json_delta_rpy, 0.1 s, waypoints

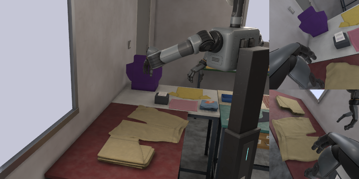R 410 -97 323, 1 0 -100, 32 95 1, 57, tips 17 10 124, 27 84 125, 6 84 125, -16 84 121. L 627 190 361, 0 0 -100, -93 37 0, 62, tips 17 -8 124, 27 -87 125, 6 -86 125, -16 -86 122. Base. Camera -1009 1418 911, 79 -53 -32, -55 -84 3

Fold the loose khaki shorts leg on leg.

{"right": {"position": {"x": -0.4, "y": 36.1, "z": 20.0}, "rotation": {"roll": -0.1, "pitch": 0.3, "yaw": 16.5}, "grip": 0.61, "thumb": {"thumb_x": 0.0, "thumb_y": -1.5, "thumb_z": -0.1}, "index": {"index_x": -0.3, "index_y": 1.1, "index_z": -0.1}, "middle": {"middle_x": 0.0, "middle_y": 1.1, "middle_z": 0.0}, "ring": {"ring_x": 0.3, "ring_y": 1.1, "ring_z": -0.1}}, "left": {"position": {"x": 55.7, "y": -24.4, "z": 10.0}, "rotation": {"roll": 0.1, "pitch": -0.2, "yaw": -2.0}, "grip": 0.72, "thumb": {"thumb_x": 0.0, "thumb_y": 4.5, "thumb_z": -0.2}, "index": {"index_x": 0.7, "index_y": -3.5, "index_z": -0.2}, "middle": {"middle_x": 0.0, "middle_y": -3.7, "middle_z": -0.1}, "ring": {"ring_x": -0.1, "ring_y": -3.9, "ring_z": -0.1}}, "base": {"forward": -0.1, "left": 0.0, "turn_left": 0.0}}
